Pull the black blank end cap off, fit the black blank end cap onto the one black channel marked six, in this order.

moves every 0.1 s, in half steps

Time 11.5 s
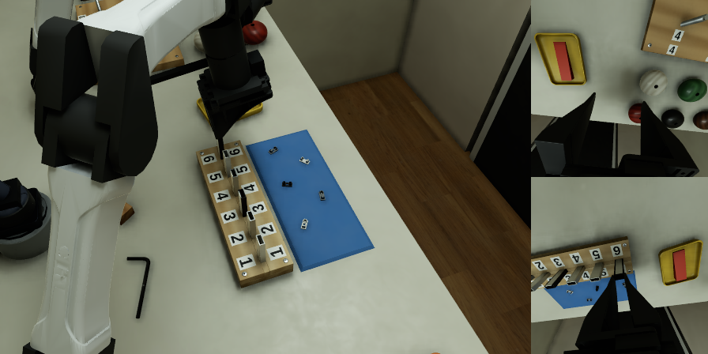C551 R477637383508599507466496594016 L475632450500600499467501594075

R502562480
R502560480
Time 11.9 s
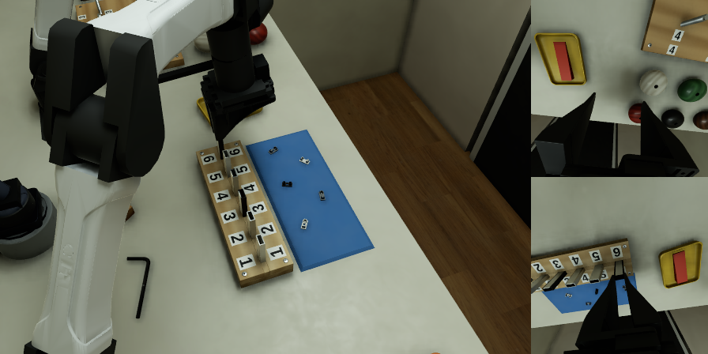C551 R477638383504600507466495594016 L475632450500600499467501594075

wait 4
R502534488488498504500
R502514496494500502510
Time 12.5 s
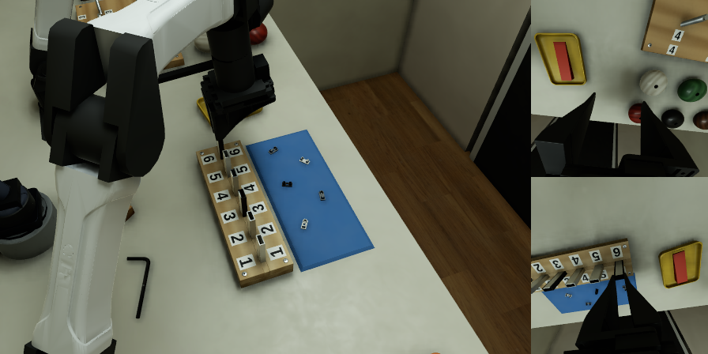C551 R477638383504600507466495594020 L475632450500600499467501594075

R502502500498500500507
R502492502502500498500
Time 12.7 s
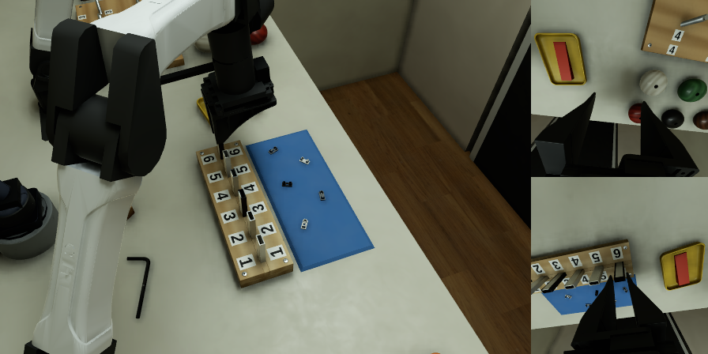C551 R477638383504600506466495594023 L475632450500600499467501594075

R502486504
R502482504
R504466504508500496500
R504450504514500494500
R504446504
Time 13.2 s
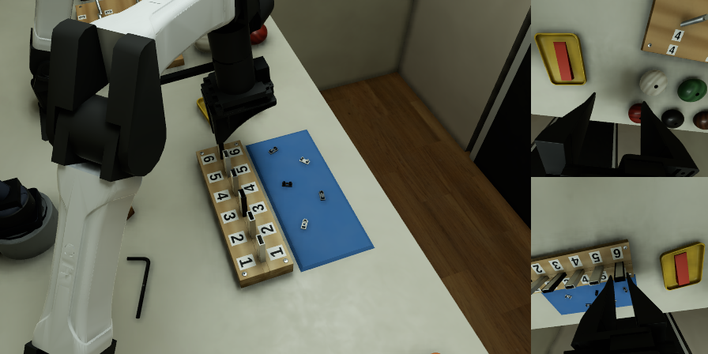C551 R477638383504600507466495594023 L475632450500600499467501594075

R504446504514500494486
hold
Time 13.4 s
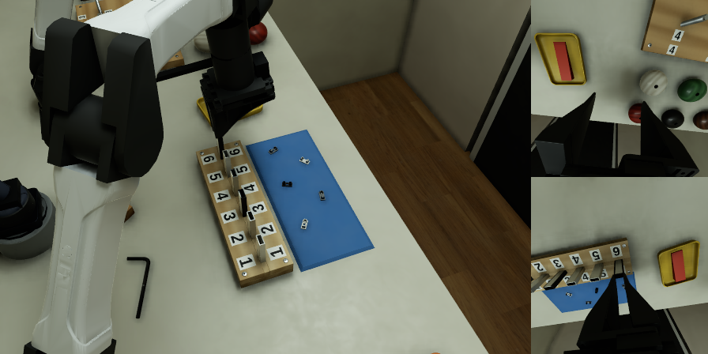C551 R477635383505599509466493594008 L475632450500600499467501594075

hold
hold
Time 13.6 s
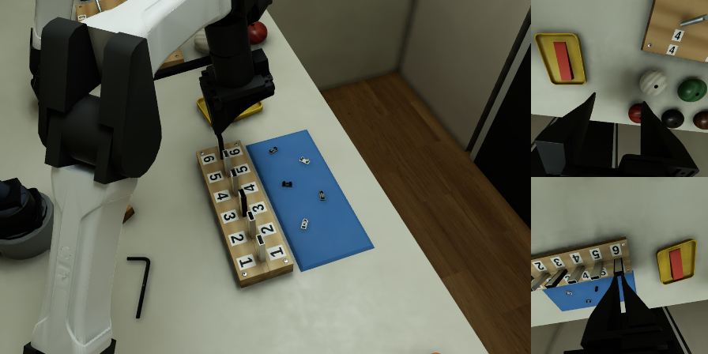C551 R477635383505599510466493594008 L475632450500600499467501594075

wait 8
R512486508506500492500
R520494512506502488500
R520496512
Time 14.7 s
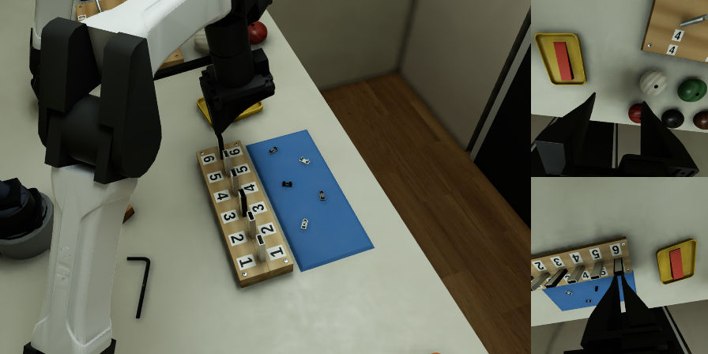C551 R478635384506599510466493594008 L475632450500600499467501594075

R518498510504502490500
R510510504500502496500
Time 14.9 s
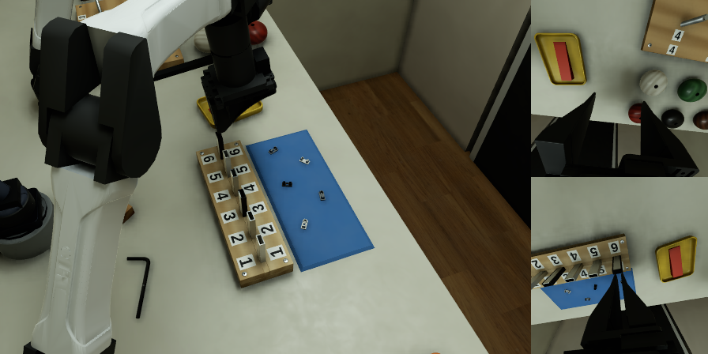C551 R479635384508599511466493594008 L475632450500600499467501594075

R502522498494500502500
R500532494490500504500
R498542492486500504500
